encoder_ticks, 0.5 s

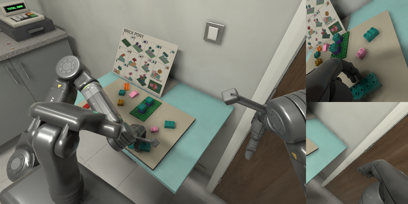R joints 147 65 -79 105 -82 106 -138, 421 -318 295, 0 0 -100, 100 0 0, 96, tips 15 -12 123, 21 106 124, 4 106 125, -13 107 122, -28 104 102. L joints 132 16 -99 132 84 -96 133, 373 33 39, -1 0 -100, -95 -32 0, 40, tips 15 -20 124, 24 -74 125, 7 -74 125, -10 -40 66, -21 -39 60. Torso joints 146. Base. Camera 58 -241 681, 61 39 -69, 53 -85 -1
3719,2782,1149,3243,1113,3254,477,96,15,-12,123,21,106,124,4,106,125,-13,107,122,-28,104,102,3544,2225,926,3552,2998,950,3557,40,15,-20,124,24,-74,125,7,-74,125,-10,-40,66,-21,-39,60,146,0,0,2048

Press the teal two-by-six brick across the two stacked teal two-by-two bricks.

3719,2782,1149,3244,1113,3255,477,96,15,-12,123,21,106,124,4,106,125,-13,107,122,-28,104,102,3539,2224,921,3555,2990,951,3563,23,15,-27,124,24,-64,126,7,-65,125,-10,-40,66,-22,-39,60,146,0,0,2048
